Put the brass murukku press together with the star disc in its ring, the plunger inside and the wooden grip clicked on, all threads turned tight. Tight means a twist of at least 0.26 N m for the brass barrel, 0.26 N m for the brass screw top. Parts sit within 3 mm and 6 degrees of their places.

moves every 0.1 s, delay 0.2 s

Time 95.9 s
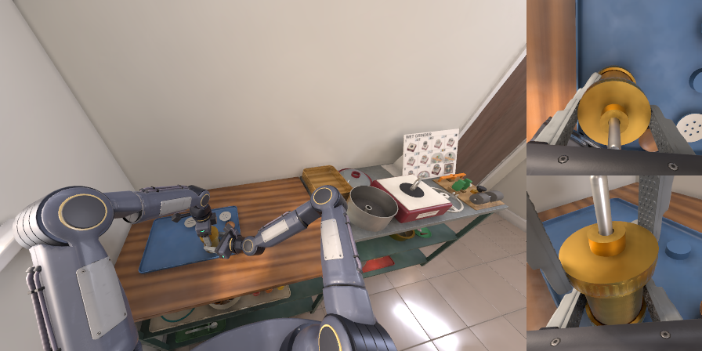C540 R438680353415541532535500594060e549608344 L440668352500600500500500600075e414563294

L500499499500557500500
L500499499500557500500
L500499499500554500500
L500499499500549500500
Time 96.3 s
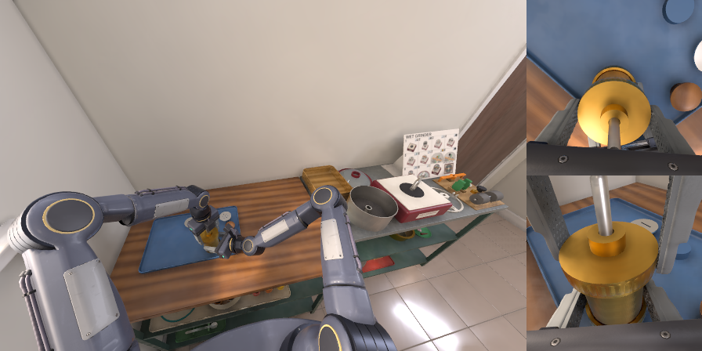C540 R438680353415541532535500594060e549608344 L440668352500600500575500566075e407567295

L500499499500541500500
L500499499500531500500
L500499499500522500500
L500498499500515500500
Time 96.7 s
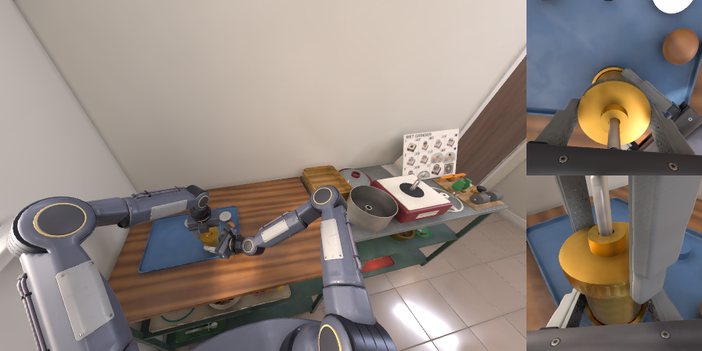C540 R438680353415541533536500593060e549607344 L440668352500600500599500513075e403570295

L500498499500509500500
L500498499500505500500
hold
hold
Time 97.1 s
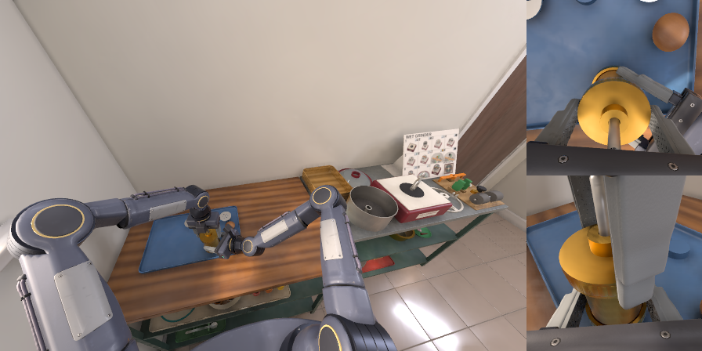C540 R438680353415541534537500593060e548607344 L440668352500600500600500500075e402570295

R500499499500500500500
hold
hold
hold
R500499499500500500500
